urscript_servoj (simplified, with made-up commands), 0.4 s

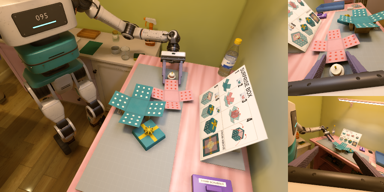R joints -15 35 66 139 -52 88 -33, 281 -252 278, 49 84 -22, 87 -49 8, 128. L joints 27 44 -1 70 -91 74 -64, 597 375 27, 55 -62 -56, -75 -66 0, 72. Torso joints 356. Base. Camera 968 -212 637, -48 49 -73, 70 71 2
right: servoj([-0.2698, 0.6187, 1.1466, 2.4265, -0.9056, 1.5431, -0.5730])
right: rq_move(0)
left: servoj([0.4706, 0.7658, -0.0171, 1.2238, -1.5858, 1.2959, -1.1172])
left: rq_move(112)
set_torso([0.356])
set_base([0.000, 0.000, 0.0000])

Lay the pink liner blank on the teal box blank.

left: servoj([0.5711, 0.7727, -0.0522, 1.1603, -1.5920, 1.3316, -1.1092])
left: rq_move(117)
set_base([0.000, 0.000, -0.0003])
